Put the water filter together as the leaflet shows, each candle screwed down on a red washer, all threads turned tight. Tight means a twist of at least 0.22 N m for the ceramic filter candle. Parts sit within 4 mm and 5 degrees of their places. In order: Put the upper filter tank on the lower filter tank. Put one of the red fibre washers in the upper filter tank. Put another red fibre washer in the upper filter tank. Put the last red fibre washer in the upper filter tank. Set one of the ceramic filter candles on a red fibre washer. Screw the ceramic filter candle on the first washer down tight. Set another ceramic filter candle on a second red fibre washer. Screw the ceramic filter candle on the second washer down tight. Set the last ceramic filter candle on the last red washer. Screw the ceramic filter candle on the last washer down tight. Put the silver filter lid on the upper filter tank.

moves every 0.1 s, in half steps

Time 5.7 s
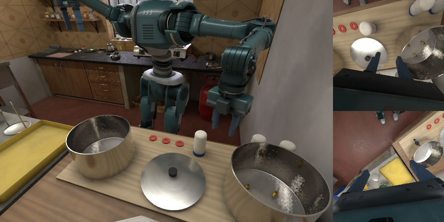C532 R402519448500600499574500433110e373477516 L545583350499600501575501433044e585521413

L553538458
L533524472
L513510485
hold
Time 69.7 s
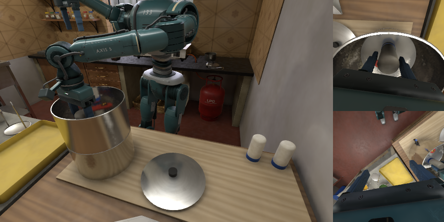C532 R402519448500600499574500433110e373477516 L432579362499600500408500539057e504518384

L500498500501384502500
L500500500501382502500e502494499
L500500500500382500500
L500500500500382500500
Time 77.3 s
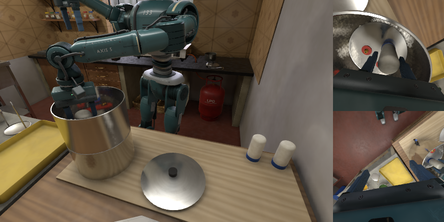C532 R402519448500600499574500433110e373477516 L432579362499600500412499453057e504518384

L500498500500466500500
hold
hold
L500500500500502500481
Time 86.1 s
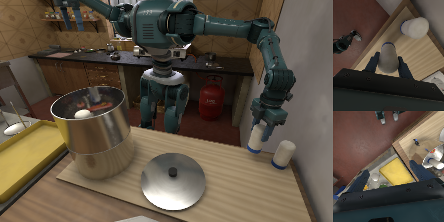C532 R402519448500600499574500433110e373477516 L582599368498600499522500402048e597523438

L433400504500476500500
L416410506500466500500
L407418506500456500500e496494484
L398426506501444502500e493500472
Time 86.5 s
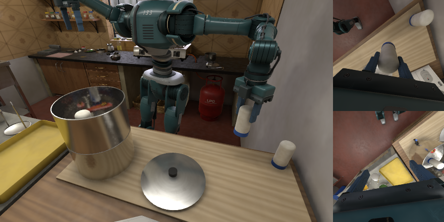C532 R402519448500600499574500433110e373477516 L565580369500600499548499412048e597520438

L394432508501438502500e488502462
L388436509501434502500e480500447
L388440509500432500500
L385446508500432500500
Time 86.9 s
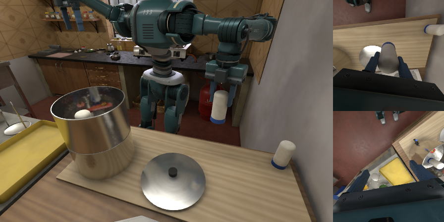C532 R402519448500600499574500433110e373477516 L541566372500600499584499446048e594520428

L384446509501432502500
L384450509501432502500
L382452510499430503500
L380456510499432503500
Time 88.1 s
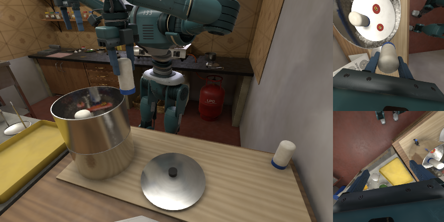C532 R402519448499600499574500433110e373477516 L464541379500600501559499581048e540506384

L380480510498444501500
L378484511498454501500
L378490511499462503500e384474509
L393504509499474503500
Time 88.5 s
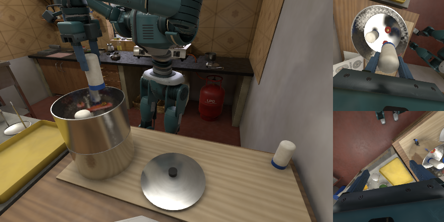C532 R402519448499600499574500433110e373477516 L438538381500600501530499595048e514501384

L411514506498486501500
L444524503498494501500
L473524500
L494516496
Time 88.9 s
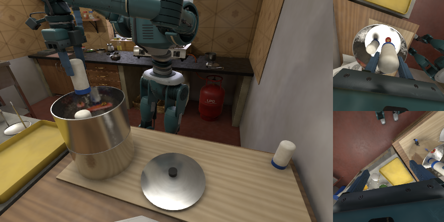C532 R402519448500600499574500433110e373477516 L428543382500600500526500597048e501502386

hold
hold
hold
L500512500
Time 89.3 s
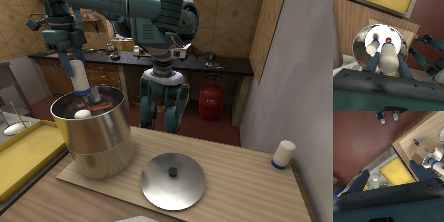C532 R402519448500600499574500433110e373477516 L428543382499600500526500596048e501502386

L500528500
L502552499
L502572499
L500584500
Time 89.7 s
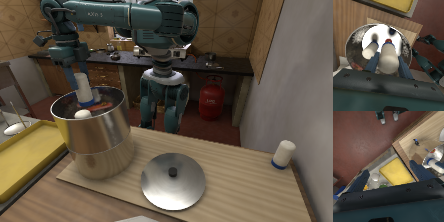C532 R402519448500600499574500433110e373477516 L428556382500600500526500597048e502507385

L500586500e504536496
L501582502e501530497
L501570502
L502552499
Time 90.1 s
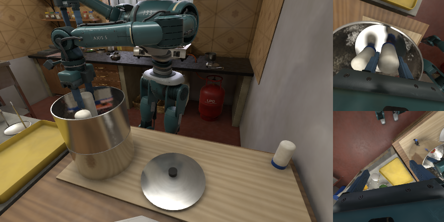C532 R402519448500600499574500433110e373477516 L428573382500600500526500597048e503515384

L502534499
L500522500
L501516502
L500508500
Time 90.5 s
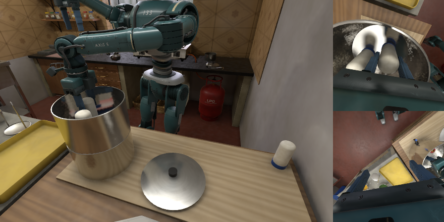C532 R402519448500600499574500433110e373477516 L427577382499600500526500597048e503518384

hold
hold
hold
L502504499500540500500
L503504501499580498500
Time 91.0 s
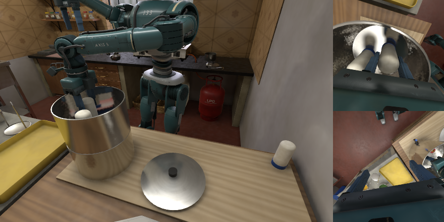C532 R402519448500600499574500433110e373477516 L427577382499600500536500593048e503518384

L503504501499604498500e500498500
L502504499499616498500
L502504499499620498500
L502504499499620498500e500498500
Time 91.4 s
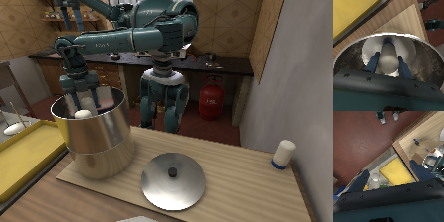C532 R402519448500600499574500433110e373477516 L428577382499600501593500537048e503518384

L502504499499620498500
L501504497497622499500
L501504497497620499500
L501504497499620498500e500496500
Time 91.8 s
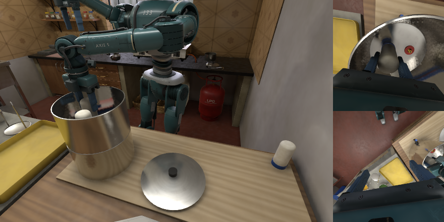C532 R402519448500600499574500433110e373477516 L428577382499600500587501450048e503519384

L501504497499620498500
L501504497497622499500
L498504496497620499500
L498504496497620499500e500496500
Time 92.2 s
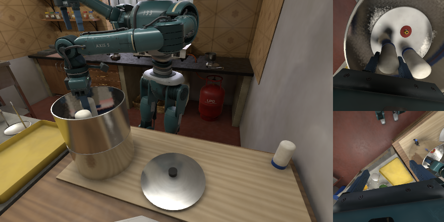C532 R402519448500600499574500433110e373477516 L428577382499600501516501401048e503519384

L498504496497622499500
L498504496497620499500
L497504499497620499500e498500501
L497504499497622499500
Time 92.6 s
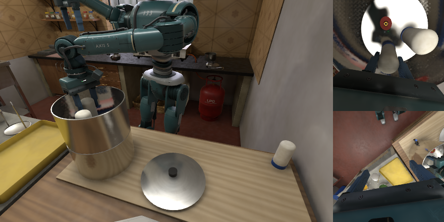C532 R402519448499600499574500433110e373477516 L428577382500600501433500425048e503518384

L497504499498622501500
L497504499498622501500e500502500
L497504499498622501500
L498504501498620501500
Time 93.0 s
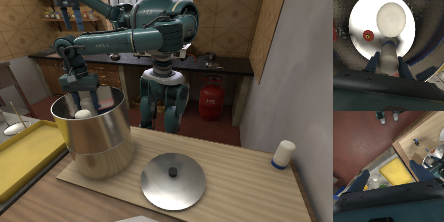C532 R402519448500600499574500433110e373477516 L428577381500600501400500506048e503518384

L498504501498620501500e502496499
L498504501498620501500
L498504501498610501500
L499504503500596500500
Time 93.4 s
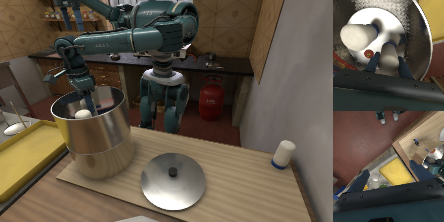C532 R402519448500600499574500433110e373477516 L428577382500600500439500580048e503518384

L501504502500574500500
L501504502500552500500
L501504502500530500500e500498500
L500506500500514500510
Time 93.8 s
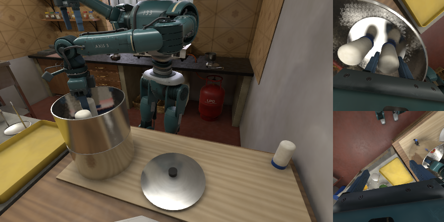C532 R402519448500600499574500433110e373477516 L427577382499600500476500597048e503519384

L500506500500506500509
hold
hold
L500498500500492500500
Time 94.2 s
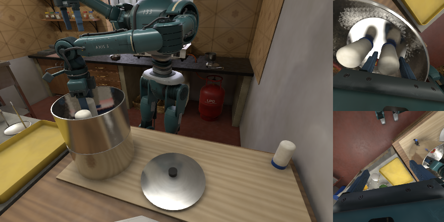C532 R402519448500600499574500433110e373477516 L427578382499600500479500598057e503519384

L500498500500460500500
L500498500500426500500e502494499
L500500500500402500500
L500500500500388500500
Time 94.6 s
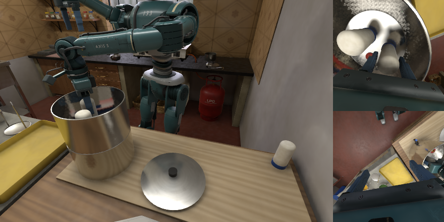C532 R402519448500600499574500433110e373478516 L428578382500600500436500576057e503518384

L500498500498384501500
L502500499500382500500e500498500
L502502499500382500500
L500502500500384500500
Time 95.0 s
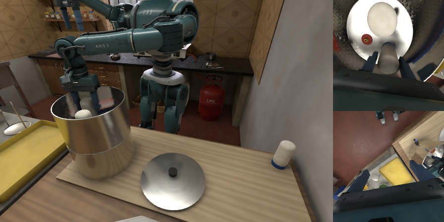C532 R402519448500600499574500433110e373477516 L428578381500600500400500500057e503518384

L500502500500384500500e500498500
L500500500501384502500
L500498500501384502500
L500500500500384500500e500494500
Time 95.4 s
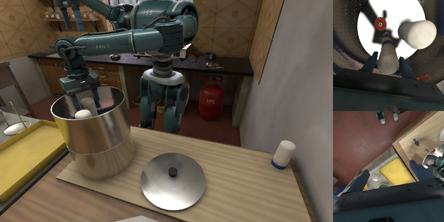C532 R402519448500600499574500433110e373477516 L428578382499600500436500423057e503519384

L500500500500384500500
L500500500500382500500
L500500500500384500500
L500500500500382500500e500496500
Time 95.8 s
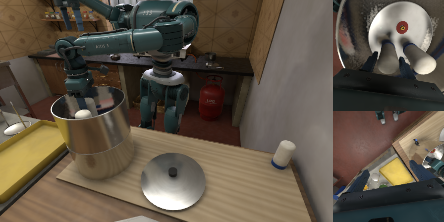C532 R402519448500600499574500433110e373477516 L428578381500600500517500401057e503519384

L500500500501382502500
L500500500501382502500
L500500500500384500500
L500500500500382500500e500494500
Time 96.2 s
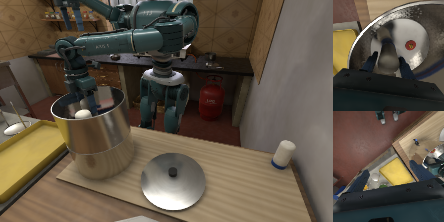C532 R402519448500600499574500433110e373477516 L428578381500600500587500450057e503519384

L501500502500382500500
L500500500501384502500
L500500500501384502500
L500500500500382500500e500496500
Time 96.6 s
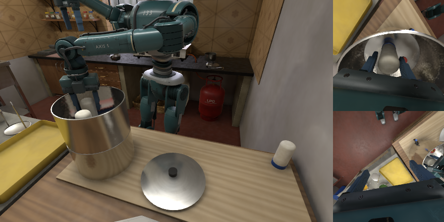C532 R402519448500600499574500433110e373477516 L428578382499600500594501534057e503519384

L500500500500382500500
L500500500498388501500
L500500500500410500500
L500500500500436500500
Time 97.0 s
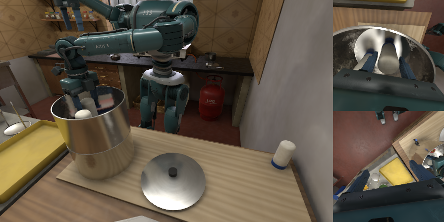C532 R402519448500600499574500433110e373477516 L428578382500600500541500591057e503519384

L500500500500466500500
Le500496500
hold
hold
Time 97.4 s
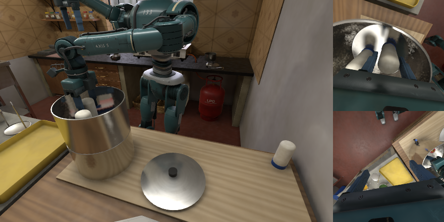C532 R402519448500600499574500433110e373477516 L428578382500600500527500596057e503518384

L500502500500500500481
hold
hold
hold
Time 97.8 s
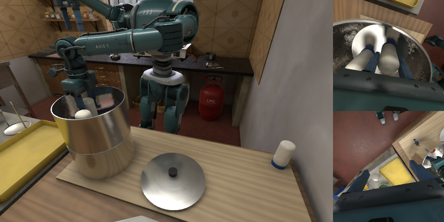C532 R402519448500600499574500433110e373477516 L428578382500600500527500596048e503518384

L500500500500508500500
L500500500500540500500
L500500500500576500500
L500500500500602500500e502494499
